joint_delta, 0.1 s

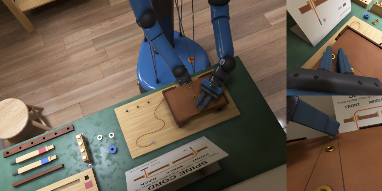R joints -19 11 44 28 42 157, 630 -107 84, 100 -1 6, -1 -100 0, 3. L joints -19 23 64 -135 50 -59, 637 -106 136, 41 -71 -57, -87 -50 0, 17. Torso joints 769. Base. Camera 997 -394 1375, -38 5 -92, 36 93 -10

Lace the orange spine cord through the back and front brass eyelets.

R500512472479537520501 B500500500
